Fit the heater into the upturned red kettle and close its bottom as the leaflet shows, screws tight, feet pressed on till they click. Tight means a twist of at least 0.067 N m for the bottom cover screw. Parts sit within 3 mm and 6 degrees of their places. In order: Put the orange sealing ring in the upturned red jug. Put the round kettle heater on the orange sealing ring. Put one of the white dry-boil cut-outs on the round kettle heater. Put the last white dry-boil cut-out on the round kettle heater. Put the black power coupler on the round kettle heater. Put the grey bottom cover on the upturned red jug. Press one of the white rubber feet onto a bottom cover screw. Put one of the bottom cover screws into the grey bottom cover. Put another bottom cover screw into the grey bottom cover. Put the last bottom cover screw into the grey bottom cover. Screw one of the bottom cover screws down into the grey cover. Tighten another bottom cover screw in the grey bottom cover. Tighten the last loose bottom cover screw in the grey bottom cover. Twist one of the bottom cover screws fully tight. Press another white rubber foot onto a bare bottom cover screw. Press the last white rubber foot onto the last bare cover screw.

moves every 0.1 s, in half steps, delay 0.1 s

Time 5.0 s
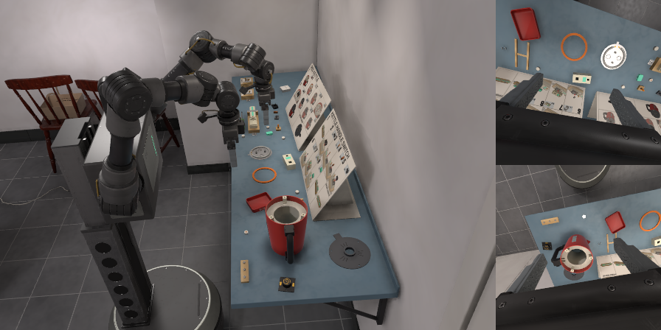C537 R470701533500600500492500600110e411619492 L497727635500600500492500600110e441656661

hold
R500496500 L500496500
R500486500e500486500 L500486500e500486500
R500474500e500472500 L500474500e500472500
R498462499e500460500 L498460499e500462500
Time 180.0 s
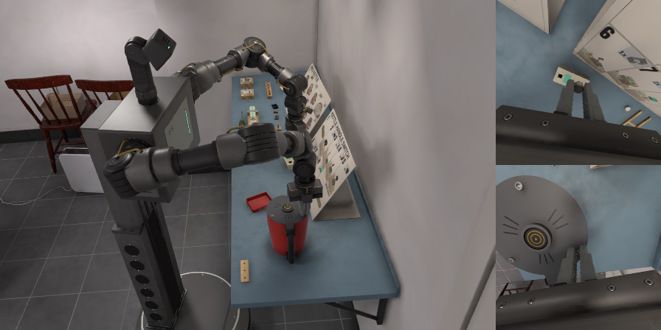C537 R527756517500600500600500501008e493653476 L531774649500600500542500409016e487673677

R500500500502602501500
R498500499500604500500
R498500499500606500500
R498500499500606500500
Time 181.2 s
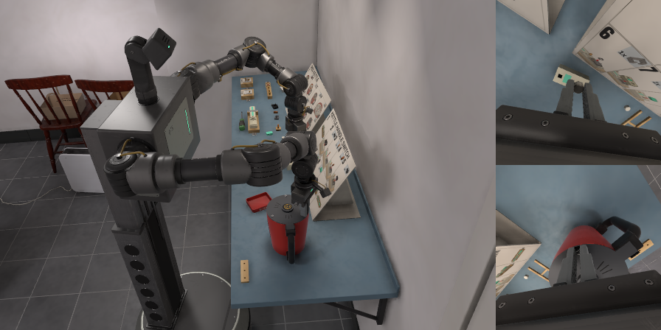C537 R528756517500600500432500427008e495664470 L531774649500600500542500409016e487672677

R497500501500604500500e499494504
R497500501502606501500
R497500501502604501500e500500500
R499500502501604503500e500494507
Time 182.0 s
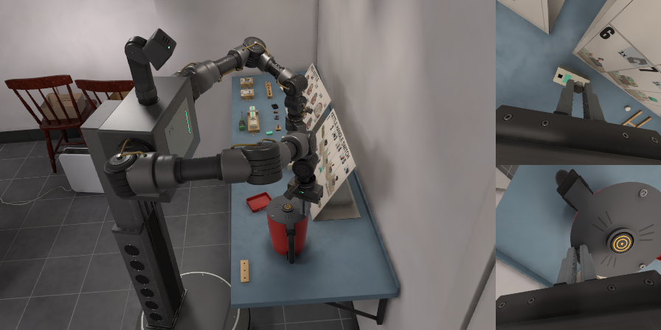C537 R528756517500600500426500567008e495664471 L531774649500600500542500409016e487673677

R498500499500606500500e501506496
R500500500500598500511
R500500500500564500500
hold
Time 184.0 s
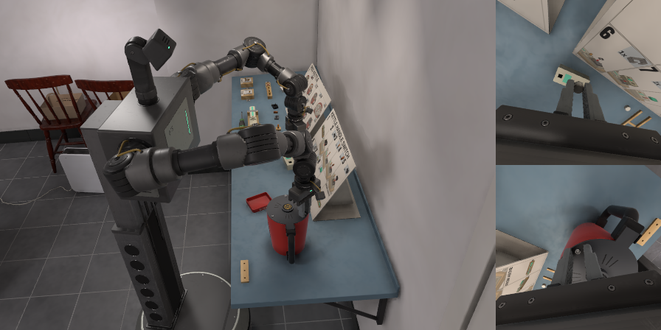C537 R527756517500600499440500420019e493653477 L531774649500600500542500409016e487672677

R500500500500400500500
R500500500500408500500e501504496
R498498499500440500500
R498500499
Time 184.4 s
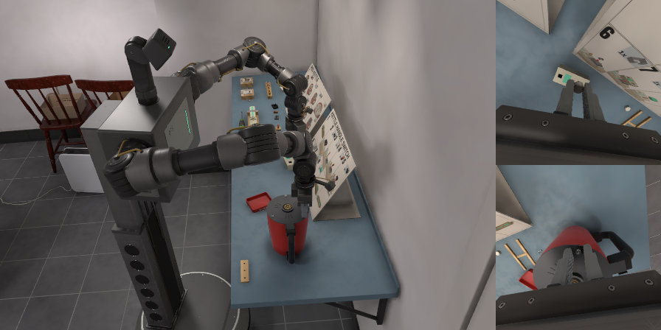C537 R527756517500600500495500400019e493653477 L531774649500600500542500409016e487672677

hold
R500500500
hold
R502502501
R502504501
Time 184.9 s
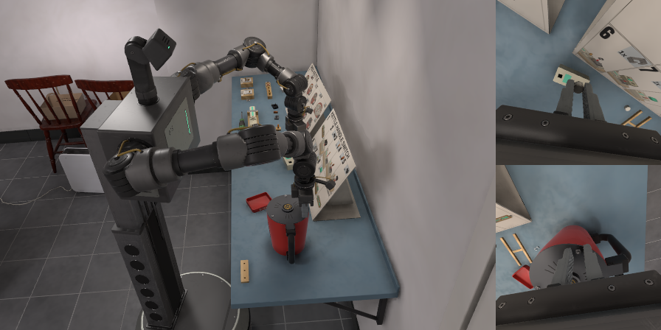C537 R528756517500600500499500400019e493653476 L531774649500600500542500409016e487672677

R500504500
R500504500
hold
R500504500500500500493
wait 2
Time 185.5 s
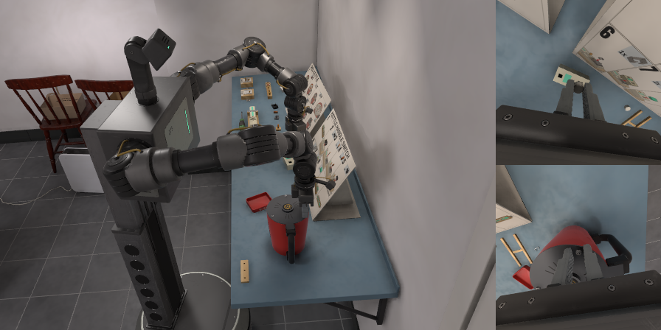C537 R528757517500600500499500400018e493654477 L531774649500600500542500409016e487672677

R499504497500500500495
hold
R500502500500500500497
hold
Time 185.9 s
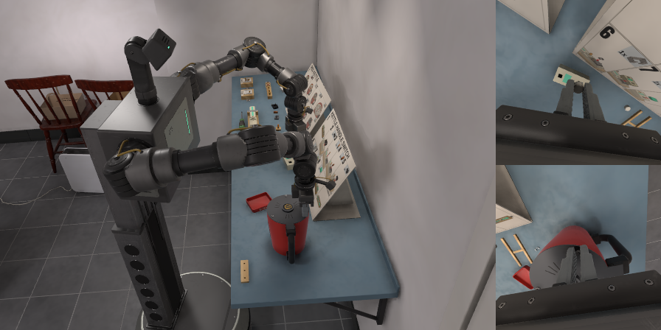C537 R528757517500600500499500400008e493654476 L531774649500600500542500409016e487672677

L500500500
R500504500500506500497
R500504500500538500500
R500502500500574500500
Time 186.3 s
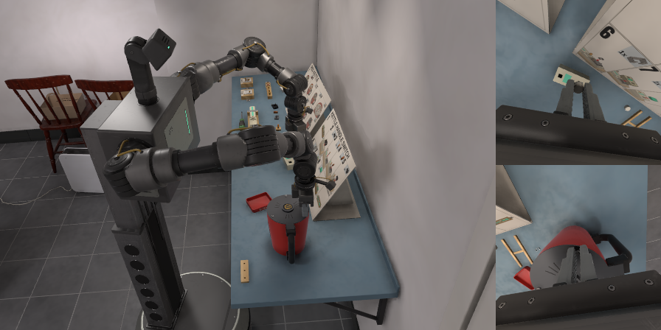C537 R528757517500600500494500400008e493654476 L531774649500600500542500409016e487672677

R500502500500592500500
R500502500500590500500
R500502500500562500500
R500502500500532500500
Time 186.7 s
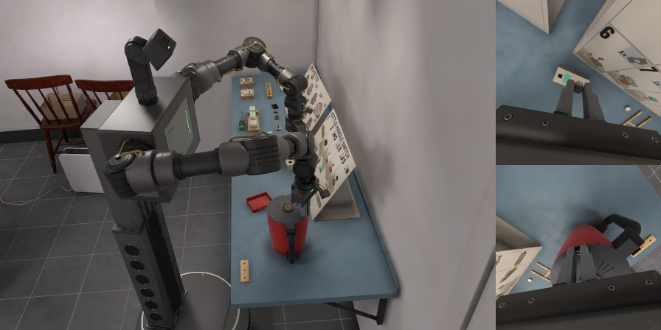C537 R528757517500600499438500422008e494658474 L531774649500600500542500409016e487673677

R500502500500518500500
R500502500500514500500
R500502500500514500500
R500502500500514500500
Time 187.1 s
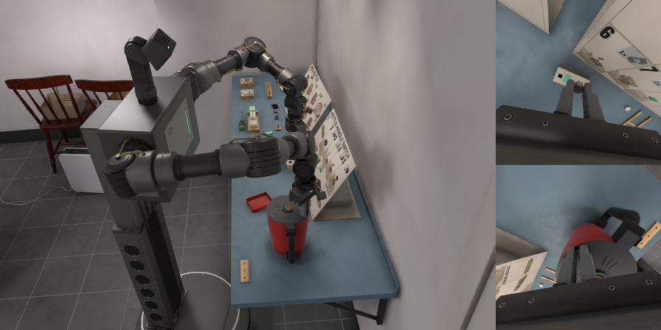C537 R528757517500600499428500430008e494660473 L531774649500600500542500409016e487672677

R500502500500514500500
R500502500500514500500
R500504500500512500500
R500502500500512500500
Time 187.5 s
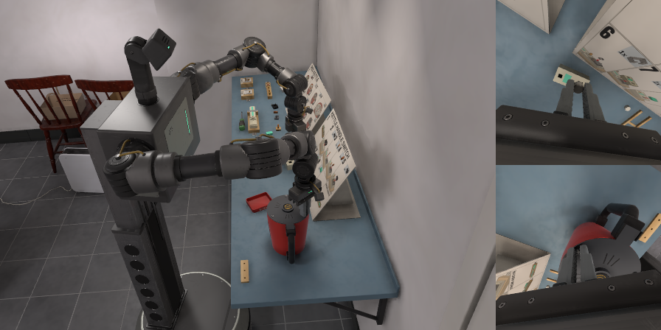C537 R528757517500600499422500438008e494661473 L531774649500600500542500409016e487672677

R500502500500514500500
R500502500500514500500
R500504500500514500500
R501504498500514500500
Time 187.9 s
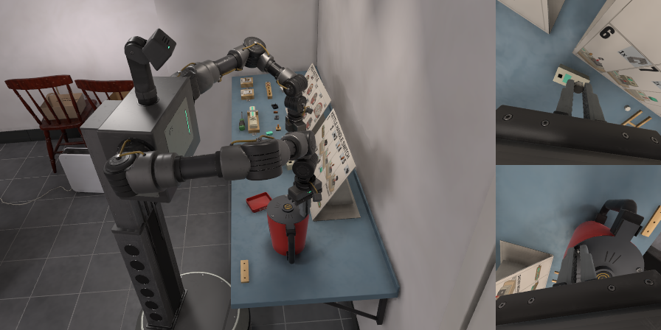C537 R528757517500600500416500445008e494661473 L531774649500600500542500409016e487673677

R501502498500514500500
R501502498500514500500
R501502498500514500500
R501502498500514500500
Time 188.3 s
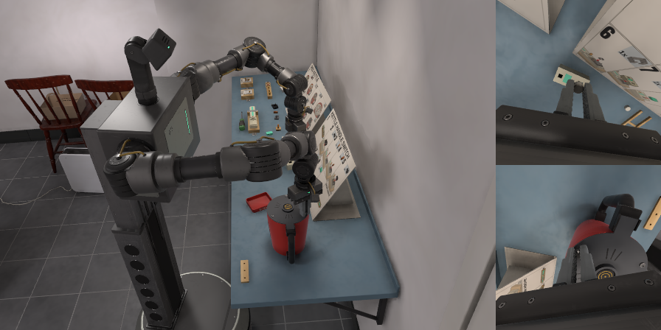C537 R528757517500600500411500454008e495662472 L531774649500600500542500409016e487673677

R501502498500514500500
R501502498500512500500
R501502498500512500500
R501502498500514500500
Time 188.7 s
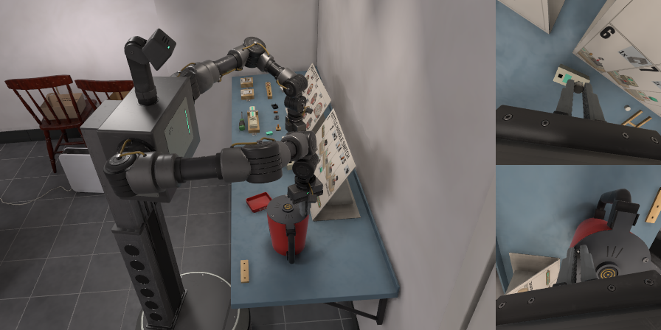C537 R528757517500600500408500461008e495663472 L531774649500600500542500409016e487672677

R501504498500514500500
R500504500500512500500
R500502500500508500500
hold
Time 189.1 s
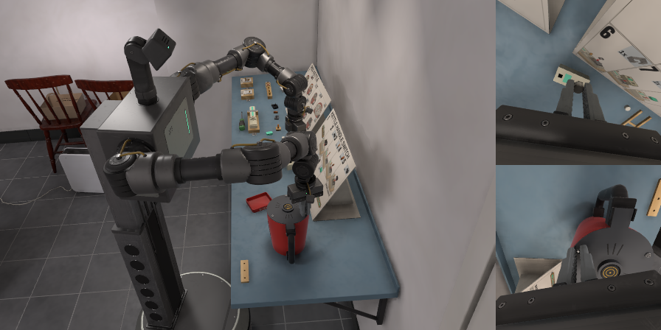C537 R528757517500600500405500470008e495664471 L530774649500600500542500409016e487672677

hold
R501502498498502499500
R501502498500506500500
R501504498500510500500
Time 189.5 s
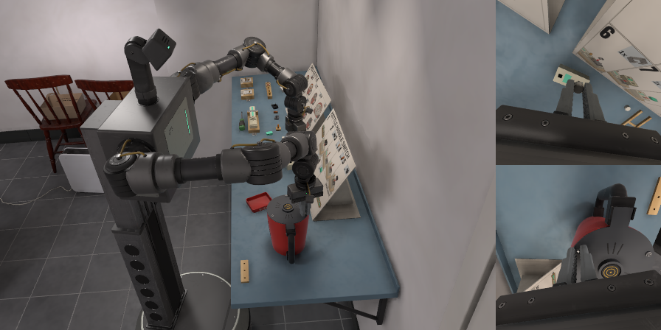C537 R528757517500600500404500472008e495664471 L530774649500600500542500409016e487672677

R501502498500512500500
R501502498500514500500
R501504498500514500500
R501502498500514500500
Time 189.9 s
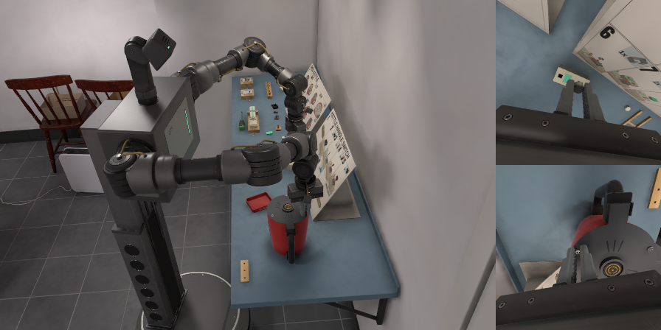C537 R528757517500600500402500480008e495665471 L531774649500600500542500409016e487672677

R501502498500514500500
R501502498500514500500
R501504498500512500500
R501502498498512499500
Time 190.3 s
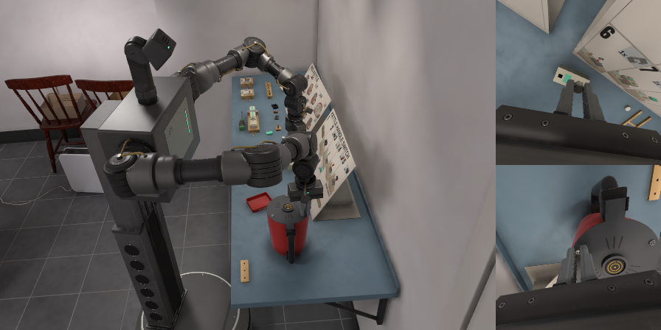C537 R528757517500600500401500489008e495665471 L531774649500600500542500409016e487673677

R500502500498514499500
R500502500500514500500
R500504500500514500500
R500502500500514500500
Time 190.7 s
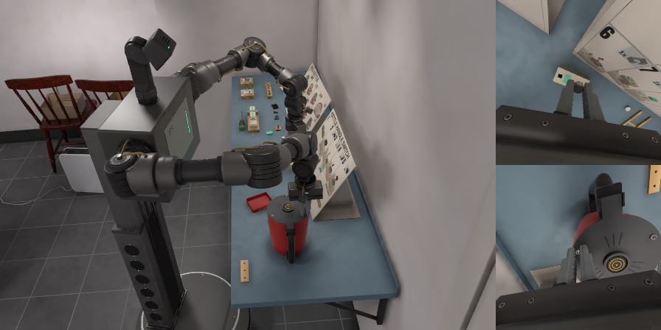C537 R528757517500600500400500499008e495666471 L531774649500600500542500409016e487672677

R500502500500512500500
R500502500500512500500
R500502500500514500500
R500504500500514500500
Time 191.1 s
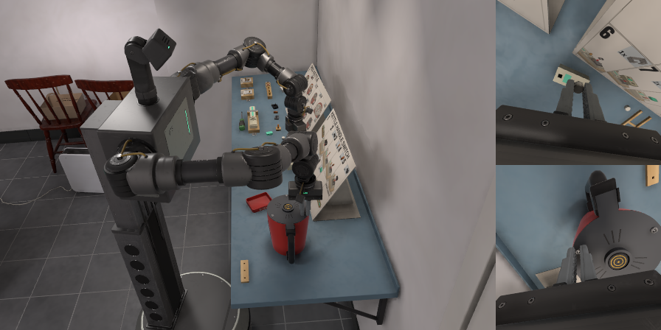C537 R528757517500600500400500508008e495667471 L531774649500600500542500409016e487672677

R500502500500512500500
R500502500500512500500
R500502500500514500500
R500502500500514500500
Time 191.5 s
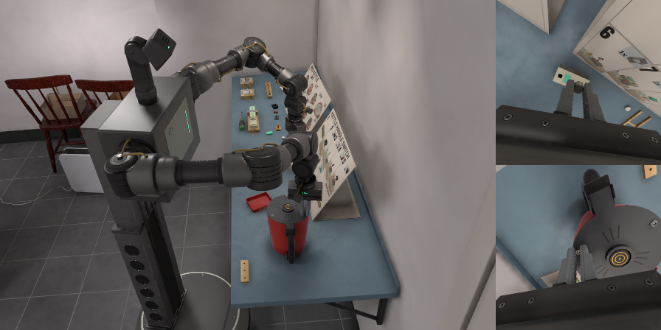C537 R528757517500600499401500517008e495667471 L531774649500600500542500409016e487672677

R500502500500514500500
R500502500500514500500
R500502500500514500500
R500502500500512500500
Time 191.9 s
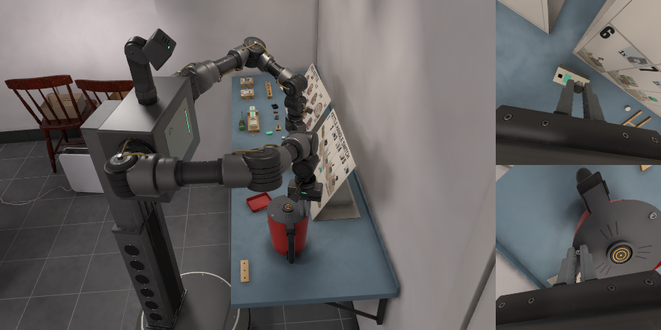C537 R528757517500600499404500527008e495668471 L531774649500600500542500409016e487673677

R500502500500512500500
R500502500500514500500
R500504500500514500500
R500502500500514500500
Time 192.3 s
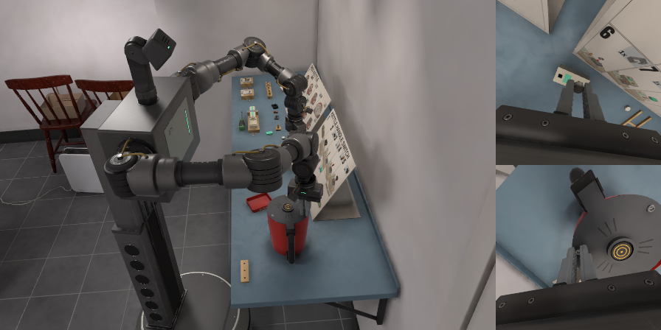C537 R528757517500600499407500536008e495669470 L531774649500600500542500409016e487672677

R500502500500514500500
R500502500500512500500
R500502500500512500500
R500502500500514500500
